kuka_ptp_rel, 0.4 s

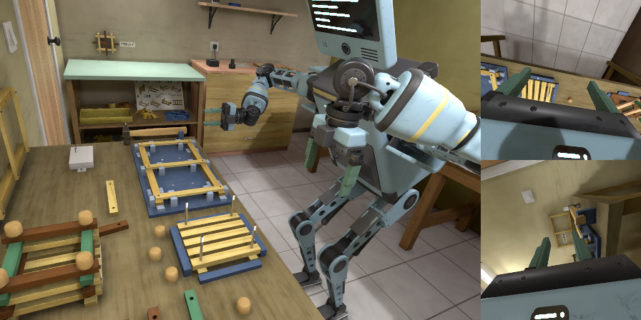R joints 121 81 -119 133 -38 -59 26, 542 -356 98, 100 1 0, 0 0 -100, 42. L joints 145 57 -89 99 105 -106 45, 500 329 209, 0 0 -100, 0 100 0, 110. Torso joints 310. Base. Camera 921 743 505, -40 -79 -45, -91 40 11

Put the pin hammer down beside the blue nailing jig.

END
